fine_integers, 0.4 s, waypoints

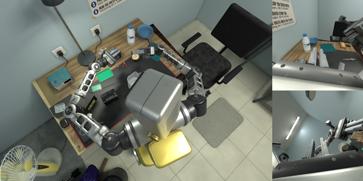R 488 -66 330, -2 93 38, 64 30 -71, 19. L 601 9 243, 44 -87 -24, -89 -39 -23, 9. Base. Camera 26 120 1019, 31 -14 -94, -40 -92 0
48829,-6576,33025,-11281,-4249,-6015,1949,60079,909,24271,16730,-13196,15237,914,0,0,0

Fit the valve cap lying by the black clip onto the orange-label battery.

48214,-4598,32582,-11286,-4246,-6013,1949,51175,1116,25981,11905,-12471,18187,645,-2,5,2
